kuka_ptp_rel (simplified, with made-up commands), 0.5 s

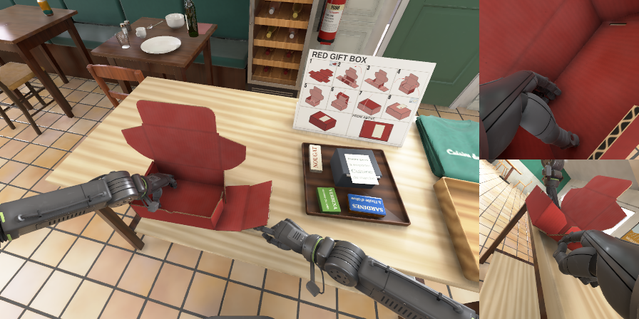R joints -4 50 -45 118 34 -11 -4, 356 -89 798, 29 37 -88, 54 69 47, 0, tips 28 66 80, 24 92 102, 5 33 54, -8 32 49, -18 31 46. L joints 51 59 -86 101 36 -33 42, 496 232 794, 2 0 -100, -92 40 -1, 65, tips 10 0 104, 17 -78 106, 4 -79 105, -10 -79 102, -23 -80 90. Torso joints 752. Base. Head 0 50. Camera 126 -2 1418, 64 0 -77, 0 -100 0

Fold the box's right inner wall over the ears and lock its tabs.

R: PTP_REL {A1 22.10, A2 -4.47, A3 -10.43, A4 -0.53, A5 15.62, A6 -10.16, A7 -6.08}
L: PTP_REL {A1 -0.05, A2 -0.03, A3 0.01, A4 -0.06, A5 -0.03, A6 0.05, A7 0.00}
L: GRIP(66.0)
L: SET_thumb({thumb_x 2.0, thumb_y 1.1, thumb_z 0.5})
